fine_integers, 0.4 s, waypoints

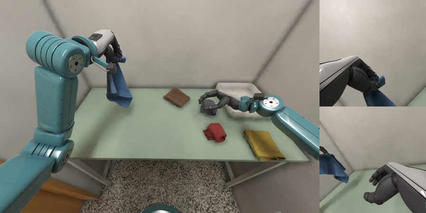R 502 -236 983, -8 92 -37, 100 8 -1, 32, tips 15 23 124, 21 70 125, 4 70 125. L 601 111 1169, 62 -15 -77, -75 17 -64, 3, tips 15 -35 125, 22 -52 126, 6 -53 127. Base. Head -5 46. Camera 155 -7 1346, 69 -6 -72, -9 -100 0
50181,-23640,98317,-14134,-15289,-9476,3216,1488,2317,12410,2094,7039,12522,422,7029,12533,60071,11070,116891,-16270,20458,-7488,252,1547,-3454,12462,2171,-5156,12605,648,-5255,12740,0,0,0,-875,8029

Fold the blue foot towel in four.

50193,-23674,98323,-14165,-15289,-9464,3230,1500,2293,12412,2091,7045,12519,424,7035,12530,60224,11102,118525,-16290,20505,-7439,0,1887,-6887,10833,1826,-2795,11451,520,-3730,11896,-26,-5,-5,-838,8037
